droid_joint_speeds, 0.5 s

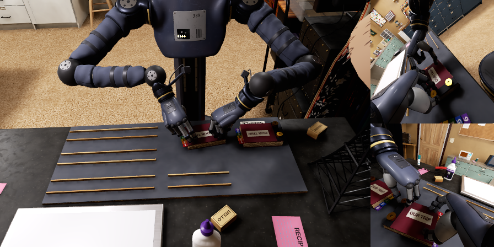R joints 63 41 -80 124 32 -62 88, 482 -13 813, 3 43 -90, 99 13 9, 47, tips 16 16 124, 23 78 125, 6 78 125, -10 40 66, -22 40 59. L joints 54 38 -53 102 85 -75 -33, 491 91 811, 0 0 -100, -10 100 0, 9, tips 20 -35 124, 24 -62 125, 4 -57 124, -10 -41 57, -22 -42 51. Torso joints 572. Base. Camera 1180 -25 1491, -74 -1 -68, 2 100 -4

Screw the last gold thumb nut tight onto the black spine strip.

[0.00, 0.00, 0.00, 0.00, 0.01, 0.00, 0.00, 0.50, -0.002, 0.004, 0.002, 0.000, 0.000, 0.000, 0.000, 0.000, 0.000, 0.000, 0.000, 0.000, 0.000, 0.000, 0.000, -0.18, 0.04, 0.00, 0.59, -1.26, -0.08, 2.07, 0.82, -0.001, 0.007, 0.001, -0.003, -0.010, 0.001, 0.000, -0.009, 0.000, 0.000, 0.000, 0.000, 0.000, 0.000, 0.000, -0.002, 0.000, 0.000, 0.000]
